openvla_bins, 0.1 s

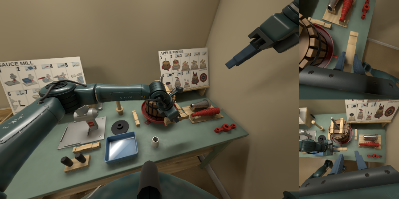R 266 -115 310, -24 40 88, 87 -31 38, 35. L 127 92 500, 48 57 67, 32 59 -74, 23. Base. Head 0 40. Camera 563, 0 -77 -64

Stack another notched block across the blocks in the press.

128 128 128 128 128 128 80 123 110 127 130 130 129 0 128 128 128 128 128
